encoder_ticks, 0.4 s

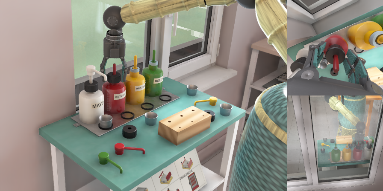R joints 126 7 48 77 -45 -70 75, 839 61 152, 1 0 -100, -46 -89 -1, 64. Torso joints 452. Camera -298 719 751, 72 -51 -46, -56 -83 5
3476,2133,2600,2922,1540,1255,2902,64,452

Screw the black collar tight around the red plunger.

3427,2168,2689,2919,1452,1201,2396,64,451
